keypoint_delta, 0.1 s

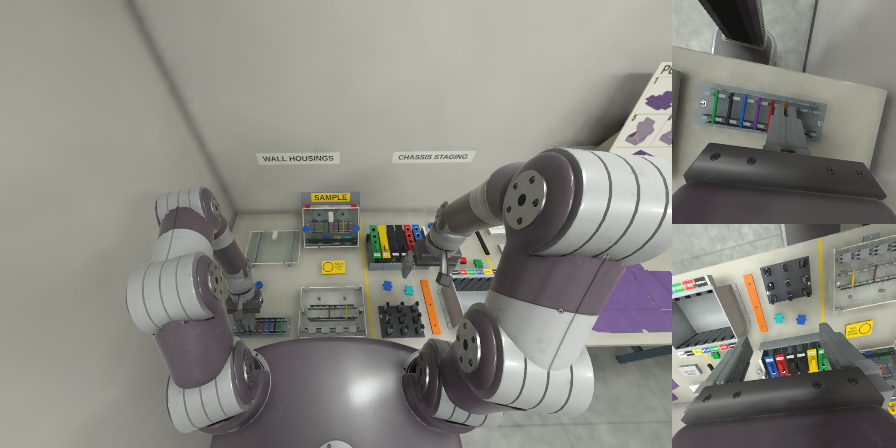R 238 591 304, 0 100 0, -100 0 0, 94. L -274 810 230, 1 91 -42, -100 0 -3, 4. Base. Head 0 52. Camera 846, 0 78 62, 100 0 0

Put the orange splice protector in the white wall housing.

R500500499500500501500500501 L521479504504499500495499499 B500500500
